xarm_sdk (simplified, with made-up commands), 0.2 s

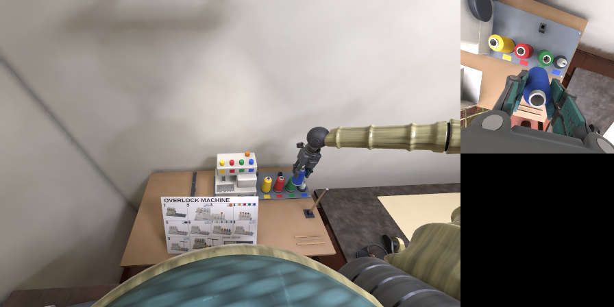R 568 -486 237, 0 1 -100, -17 -98 -1, 42. Base. Head -13 46. Camera 129 -20 922, 68 -16 -72, -22 -97 0
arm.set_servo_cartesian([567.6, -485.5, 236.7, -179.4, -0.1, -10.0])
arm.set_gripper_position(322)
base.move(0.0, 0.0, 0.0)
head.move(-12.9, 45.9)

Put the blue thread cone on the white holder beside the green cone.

arm.set_servo_cartesian([583.4, -535.9, 223.1, -180.0, -0.3, -10.0])
arm.set_gripper_position(247)
